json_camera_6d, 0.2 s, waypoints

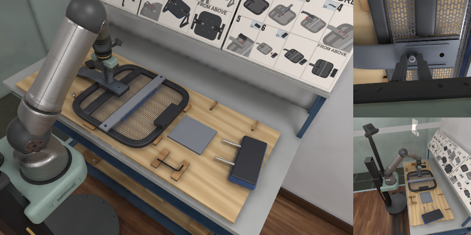R -304 -173 1210, -5 67 74, 85 42 -32, 19. Base. Camera 1628, 5 -67 -74
{"arm": {"position": [-0.304, -0.173, 1.210], "rotation": [0.531, -0.614, 0.584, 0.846, 0.423, -0.325], "gripper": 0.019}, "base": [0.000, 0.000, 0.000]}

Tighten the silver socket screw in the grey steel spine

{"arm": {"position": [-0.304, -0.173, 1.210], "rotation": [0.161, -0.725, 0.669, 0.986, 0.153, -0.071], "gripper": 0.019}, "base": [0.000, 0.000, 0.000]}
